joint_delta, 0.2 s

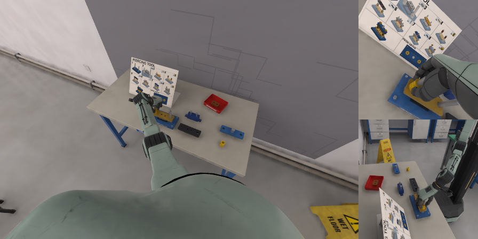R joints -51 42 44 -30 -62 56, 606 525 894, 1 0 -100, 100 7 1, 18, tips 20 38 149, 31 75 150, 8 75 150, -13 52 67. Torso joints 742. Base. Camera 94 36 1713, 51 29 -81, 49 -87 0

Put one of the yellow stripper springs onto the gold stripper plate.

R500501494498506504485t501517495i499492497m500492496r500500501
